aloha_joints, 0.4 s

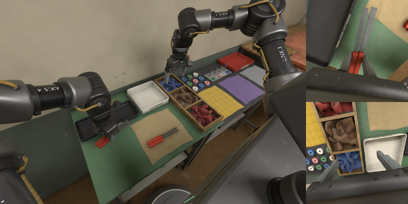R joints 125 32 -126 95 -72 28 149, 553 -299 160, 0 0 -100, 0 100 0, 110. L joints 117 15 -123 109 -58 16 -77, 490 129 66, 0 0 -100, -98 -20 0, 31. Torso joints 681. Base. Camera 155 175 615, 52 -43 -74, -60 -80 5
[2.037, 0.253, -2.141, 1.908, -1.007, 0.287, -1.337, 0.28, 2.187, 0.551, -2.191, 1.658, -1.260, 0.490, 2.592, 1.00, 0.681, 0.000, 0.000, 0.000]

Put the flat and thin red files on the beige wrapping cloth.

[2.025, 0.231, -2.084, 1.920, -1.045, 0.285, -1.018, 0.17, 2.187, 0.551, -2.191, 1.659, -1.260, 0.490, 2.592, 1.00, 0.681, 0.000, 0.000, 0.000]
